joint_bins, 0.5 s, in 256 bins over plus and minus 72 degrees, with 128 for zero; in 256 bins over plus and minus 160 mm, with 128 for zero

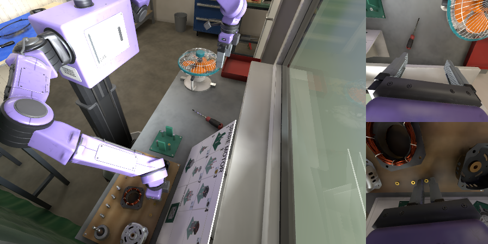R joints 97 45 43 83 -62 -58 29, 524 -326 16, 0 0 -100, -31 95 0, 18. L joints 151 0 2 93 17 -68 21, 537 237 311, 0 0 -100, 0 100 0, 94. Torso joints 828. Base. Camera 721 -513 755, -29 58 -76, 89 46 1

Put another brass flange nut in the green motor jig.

128 128 128 128 128 128 128 1 128 128 128 128 128 128 128 255 128 128 128 128
